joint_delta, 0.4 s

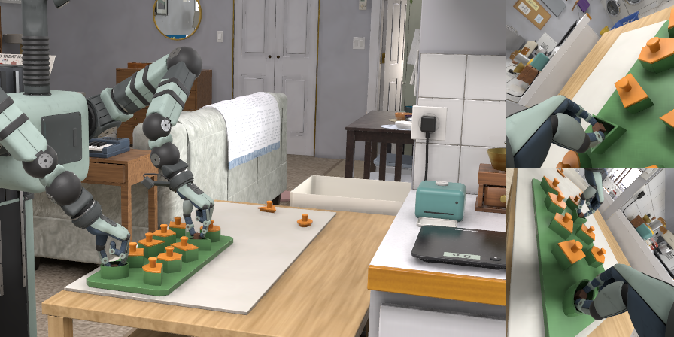R joints 140 40 7 125 -2 2 -70, 436 -196 809, -1 4 -100, 71 70 2, 6, tips 13 27 105, 13 53 106, 6 38 53, -9 36 47. L joints 124 11 49 121 55 24 17, 478 71 822, 3 -3 -100, -100 -5 -3, 6, tips 12 -26 104, 13 -52 106, 5 -38 53, -9 -36 47. Torso joints 626. Base. Camera 1400 -1431 1305, -45 87 -18, 89 46 2

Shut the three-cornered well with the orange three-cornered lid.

R535498496509513483516515t499488500i499511500m500499506r500499504 L524532513518511482485512t500508500i499492500m500501506r500501504 B500500500
